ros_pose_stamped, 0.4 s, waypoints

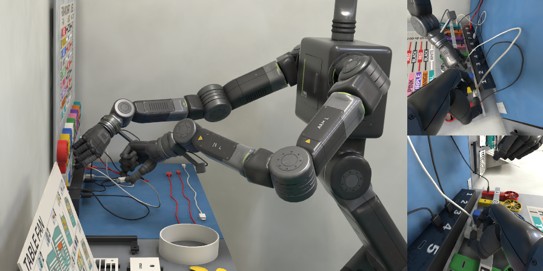R 728 -59 103, 77 4 -64, -5 100 0, 2, tips 20 35 106, 18 59 107, 7 45 62, -10 43 56, -22 42 51. L 592 114 120, 72 26 -64, -34 94 0, 6, tips 17 -32 107, 20 -60 107, 6 -46 63, -10 -43 55, -22 -42 50. Base. Camera 610 1599 601, -15 -96 -23, -99 14 6
right_pose: {position: {x: 0.7277, y: -0.0595, z: 0.1025}, orientation: {x: -0.025, y: 0.905, z: 0.011, w: 0.425}}
right_gripper: {position: 0.0017}
right_thumb: {thumb_x: 0.0204, thumb_y: 0.0354, thumb_z: 0.1058}
right_index: {index_x: 0.0183, index_y: 0.0587, index_z: 0.1073}
right_middle: {middle_x: 0.0066, middle_y: 0.0454, middle_z: 0.0623}
right_ring: {ring_x: -0.0100, ring_y: 0.0433, ring_z: 0.0560}
right_little: {little_x: -0.0217, little_y: 0.0423, little_z: 0.0509}
left_pose: {position: {x: 0.5916, y: 0.1143, z: 0.1199}, orientation: {x: -0.156, y: 0.893, z: 0.070, w: 0.417}}
left_gripper: {position: 0.0055}
left_thumb: {thumb_x: 0.0174, thumb_y: -0.0321, thumb_z: 0.1066}
left_index: {index_x: 0.0195, index_y: -0.0596, index_z: 0.1075}
left_middle: {middle_x: 0.0061, middle_y: -0.0456, middle_z: 0.0626}
left_ring: {ring_x: -0.0105, ring_y: -0.0431, ring_z: 0.0552}
left_little: {little_x: -0.0219, little_y: -0.0418, little_z: 0.0504}
base: {forward: 0.0000, left: 0.0000, turn_left: 0.000}

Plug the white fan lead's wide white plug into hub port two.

right_pose: {position: {x: 0.7283, y: -0.0599, z: 0.1019}, orientation: {x: -0.022, y: 0.905, z: 0.010, w: 0.424}}
right_gripper: {position: 0.0044}
right_thumb: {thumb_x: 0.0204, thumb_y: 0.0338, thumb_z: 0.1059}
right_index: {index_x: 0.0180, index_y: 0.0603, index_z: 0.1074}
right_middle: {middle_x: 0.0066, middle_y: 0.0446, middle_z: 0.0618}
right_ring: {ring_x: -0.0102, ring_y: 0.0436, ring_z: 0.0557}
right_little: {little_x: -0.0218, little_y: 0.0422, little_z: 0.0506}
left_pose: {position: {x: 0.5927, y: 0.1144, z: 0.1192}, orientation: {x: -0.156, y: 0.893, z: 0.070, w: 0.417}}
left_gripper: {position: 0.0000}
left_thumb: {thumb_x: 0.0171, thumb_y: -0.0392, thumb_z: 0.1031}
left_index: {index_x: 0.0205, index_y: -0.0476, index_z: 0.1005}
left_middle: {middle_x: 0.0061, middle_y: -0.0456, middle_z: 0.0627}
left_ring: {ring_x: -0.0107, ring_y: -0.0430, ring_z: 0.0545}
left_little: {little_x: -0.0219, little_y: -0.0424, little_z: 0.0500}
